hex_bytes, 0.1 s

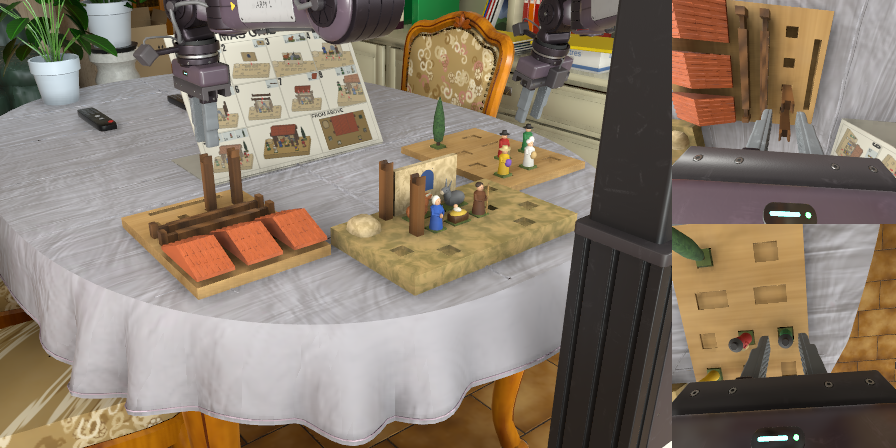R 379 389 1363, -15 97 21, 82 0 57, 35. L -218 334 1082, 0 100 0, -57 1 82, 28. Base. Camera 1252, -1 42 91, 100 2 0

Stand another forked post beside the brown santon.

800800800800800800AF580C80981E800800800BE1800800800
